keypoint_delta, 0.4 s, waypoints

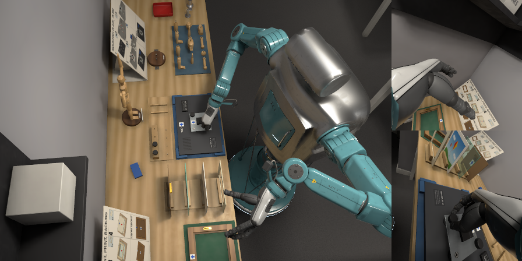R 103 1535 787, 0 100 1, -59 1 -80, 7, tips 8 31 125, 22 61 125, 6 45 69. L 119 982 224, -87 49 4, -1 -11 99, 96, tips 15 12 123, 21 -106 124, 4 -106 125. Base. Camera 1591, 2 90 44, 100 -3 0

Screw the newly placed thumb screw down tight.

R500499501496501492505500504t510505497i494495497m500500499 L501499501499501499499502499 B500500500
